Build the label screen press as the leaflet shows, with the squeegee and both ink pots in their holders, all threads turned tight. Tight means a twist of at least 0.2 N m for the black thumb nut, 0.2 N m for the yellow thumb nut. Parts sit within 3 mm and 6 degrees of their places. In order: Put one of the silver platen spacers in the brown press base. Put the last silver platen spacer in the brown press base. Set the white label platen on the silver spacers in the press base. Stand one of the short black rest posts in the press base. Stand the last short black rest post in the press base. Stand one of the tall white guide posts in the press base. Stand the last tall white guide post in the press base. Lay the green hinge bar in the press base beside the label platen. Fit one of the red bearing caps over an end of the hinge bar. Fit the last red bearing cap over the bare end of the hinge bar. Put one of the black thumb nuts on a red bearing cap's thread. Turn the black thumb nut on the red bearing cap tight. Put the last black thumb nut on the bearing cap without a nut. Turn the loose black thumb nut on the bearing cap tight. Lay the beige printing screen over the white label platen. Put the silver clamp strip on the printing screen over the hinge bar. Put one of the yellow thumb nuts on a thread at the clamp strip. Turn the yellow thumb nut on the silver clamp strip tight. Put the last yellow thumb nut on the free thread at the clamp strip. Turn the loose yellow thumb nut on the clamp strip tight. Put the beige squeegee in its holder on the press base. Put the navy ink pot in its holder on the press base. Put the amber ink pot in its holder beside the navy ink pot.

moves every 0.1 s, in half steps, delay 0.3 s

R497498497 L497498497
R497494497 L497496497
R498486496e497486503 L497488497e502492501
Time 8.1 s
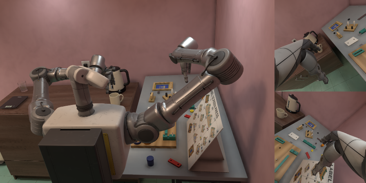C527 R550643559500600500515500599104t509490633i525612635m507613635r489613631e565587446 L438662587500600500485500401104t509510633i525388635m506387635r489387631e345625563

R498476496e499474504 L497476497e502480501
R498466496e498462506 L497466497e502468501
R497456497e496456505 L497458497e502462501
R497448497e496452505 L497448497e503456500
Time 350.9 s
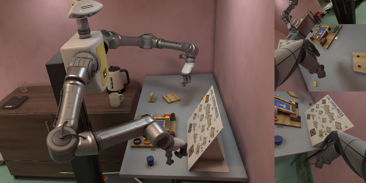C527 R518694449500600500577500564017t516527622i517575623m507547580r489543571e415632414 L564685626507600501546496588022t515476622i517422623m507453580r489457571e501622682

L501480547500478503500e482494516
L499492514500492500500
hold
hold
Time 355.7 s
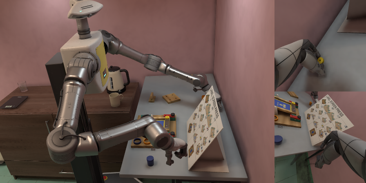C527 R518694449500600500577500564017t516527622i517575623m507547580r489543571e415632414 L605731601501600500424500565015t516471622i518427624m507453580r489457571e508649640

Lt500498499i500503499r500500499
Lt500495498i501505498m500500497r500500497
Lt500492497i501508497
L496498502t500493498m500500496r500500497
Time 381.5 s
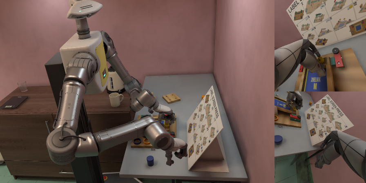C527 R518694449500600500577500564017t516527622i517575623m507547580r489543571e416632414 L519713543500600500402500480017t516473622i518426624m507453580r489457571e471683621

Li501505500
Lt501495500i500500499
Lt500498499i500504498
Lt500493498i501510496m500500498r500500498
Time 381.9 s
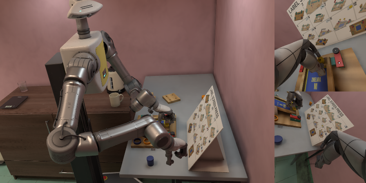C527 R518694449500600500577500564017t516527622i517575623m507547580r489543571e416632414 L518713543500600501402500480013t516470622i518428624m507453580r489457571e471683621

Lt501488496i503515494m500500496r500500497
Lt501488496r500500497
L497498503500512500500t501488496m500500497r500500497
L496498502500532500500t501488496m500500497r500500497
L496498505500560500500t501488497m500500497r500500497e537476568
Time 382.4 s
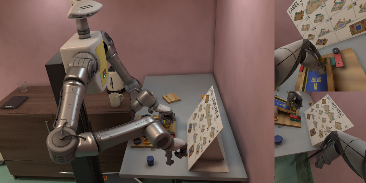C527 R518694449500600500577500564017t516527622i517575623m507547580r489543571e416632414 L519713543500600501402500480009t517467622i518430623m507453578r489456570e471683621

L498498506500586500500t500493498i501509497m500500497r500500497
L499496507500602500500t500492498i501511496m500500497r500499497e570438610
L501496506499608502500t500490497i501512495m500500497r500499497
L501498506499608502500t500489496i502514494m500500497e586402587
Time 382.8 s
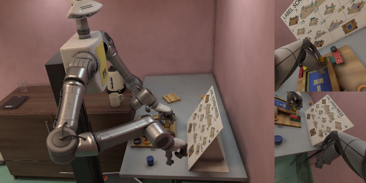C527 R518694449500600500577500564017t516527622i517575623m507547580r489543571e416632414 L518713543500600501400500505008t517466621i519430623m507453573r489456566e475681629

L503498505497608503500t501488496i503516493m500499497r500499498
L503498505499608504500t501488496
L502498504499604504500t501488497m500499499r500499499
L500498503497596503500t501488497r500499499
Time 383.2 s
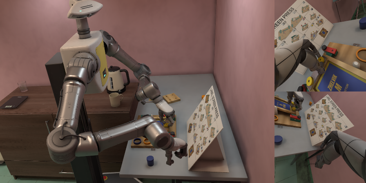C527 R518694449500600500577500564017t516527622i517575623m507547580r489543571e416632414 L519713544502600502433499575007t517465621i518430624m507453570r489455562e492664650

L499498502497584503500t501488497
L497496503500568503500t501488496
L496496502502554501500t501488496
L496498502502550501500t501488496
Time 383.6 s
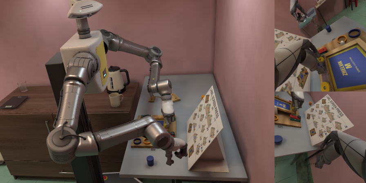C527 R518694449500600499577500564017t516527622i517575623m507547580r489543571e415632414 L519713544501600501505499600008t517465621i518431623m507452568r489454561e514634651

L493498502502558501500t500490497i502513495
L493498502502572501500t500488496i502514494
L496498502500588503500t500490497i502513495
L496498502500600503500t500491498i502511496
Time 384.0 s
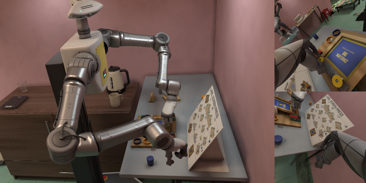C527 R518694449500600500577500564017t516527622i517575623m507547580r489543571e415632414 L519712543501600501548499588008t517465621i518431623m507451568r489454560e525613636

L496498502502606501500t500490497i502513495e497518395
L497500500503608500500t501488496i503514494
L499500502503608500500t501487495i503514493e488502390
L497498503503608500500t501487496
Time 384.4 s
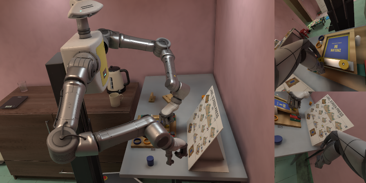C527 R519694449500600499577500564017t516527622i517575623m507547580r489543571e415632414 L519712543501600499591500542008t517466622i518431624m507451568r489454560e524620625

L497500503503608497500t500487496e484492405
L497500503503608497500t501487496
L497500503503608497500t501487496e485484432
L499500502503608497500t501487496
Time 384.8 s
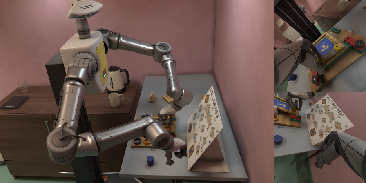C527 R518694449500600500577500564017t516527622i517575623m507547580r489543571e415632414 L519712543499600499593500463008t517466621i519432624m507451568r489454560e522620603

L500500503501608498500t501487496
L499500502501584498500t501487496
L499498502501542498500t501487496
Lt501487496
